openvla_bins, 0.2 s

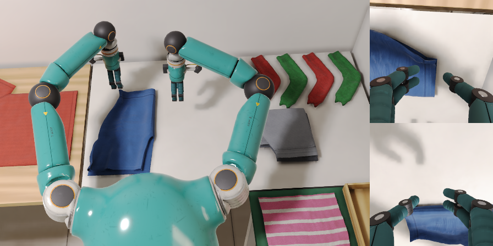R -24 -112 1642, 2 60 80, 1 80 -60, 41, tips 0 -30 146, 12 28 147, -12 28 146. L -246 -161 1714, 7 59 81, -4 -81 59, 40, tips 0 29 146, 12 -29 147, -12 -29 147. Base. Camera 1377, -2 -60 -80

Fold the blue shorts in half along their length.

128 128 128 128 128 128 82 128 128 128 128 128 128 128 128 128 134 128 128 128 130 131 82 128 128 128 128 128 128 128 128 128 129 126 131
